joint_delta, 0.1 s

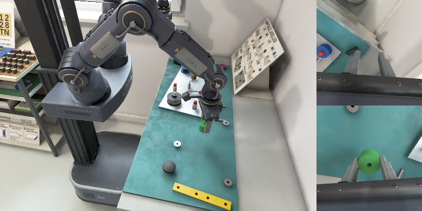R joints -6 48 -10 84 -16 49 -4, 545 -213 91, 0 1 -100, -24 97 0, 43. L joints -13 1 -47 121 -21 49 8, 290 400 190, 0 0 -100, -48 87 0, 38. Torso joints 529. Base. Camera 461 -833 714, -12 74 -66, 99 16 0

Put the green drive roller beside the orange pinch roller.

R434508518518484503511490 L500500500500500500499500 B500500500
